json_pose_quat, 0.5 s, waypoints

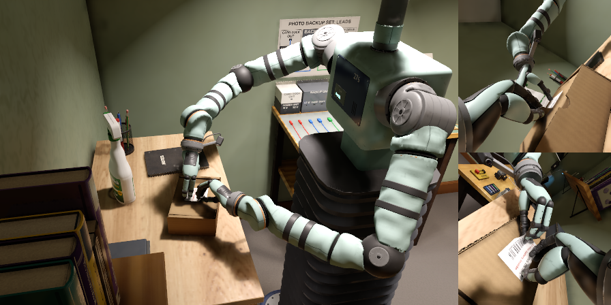R 504 3 77, 14 -2 -99, 23 97 2, 25, tips 12 21 104, 18 58 105, 4 59 105. L 470 45 83, 56 -47 -68, -40 56 -72, 0, tips 13 -33 105, 17 -45 105, 3 -43 105. Base. Camera 549 881 773, -15 -83 -54, -98 17 1
{"right": {"position": [0.504, 0.003, 0.077], "rotation": [0.072, 0.118, 0.990, 0.000], "gripper": 0.025, "thumb": [0.012, 0.021, 0.104], "index": [0.018, 0.058, 0.105], "middle": [0.004, 0.059, 0.105]}, "left": {"position": [0.470, 0.045, 0.083], "rotation": [0.200, -0.313, 0.861, -0.348], "gripper": 0.000, "thumb": [0.013, -0.033, 0.105], "index": [0.017, -0.045, 0.105], "middle": [0.003, -0.043, 0.105]}, "base": [0.000, 0.000, 0.000]}

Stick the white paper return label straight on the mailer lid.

{"right": {"position": [0.504, 0.003, 0.071], "rotation": [0.070, 0.118, 0.991, -0.001], "gripper": 0.027, "thumb": [0.013, 0.019, 0.105], "index": [0.018, 0.059, 0.106]}, "left": {"position": [0.471, 0.045, 0.083], "rotation": [0.199, -0.313, 0.861, -0.348], "gripper": 0.015, "thumb": [0.012, -0.024, 0.104], "index": [0.017, -0.052, 0.105], "middle": [0.003, -0.052, 0.105]}}
